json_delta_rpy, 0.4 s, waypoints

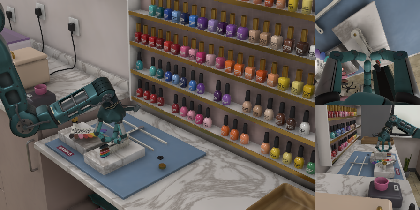R 404 -164 885, 0 0 -100, -93 -38 0, 12, tips 0 -13 137, 15 8 138, -12 7 136. Base. Camera -672 -1148 1709, 73 53 -43, 59 -81 -1

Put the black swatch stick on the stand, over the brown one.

{"arm": {"position": {"x": -0.1, "y": -0.1, "z": -2.9}, "rotation": {"roll": -0.1, "pitch": 0.6, "yaw": 0.3}, "grip": 0.06, "thumb": {"thumb_x": 0.0, "thumb_y": 0.4, "thumb_z": -0.3}, "index": {"index_x": -2.5, "index_y": -1.5, "index_z": -1.8}, "middle": {"middle_x": 0.4, "middle_y": -0.4, "middle_z": 0.2}}}
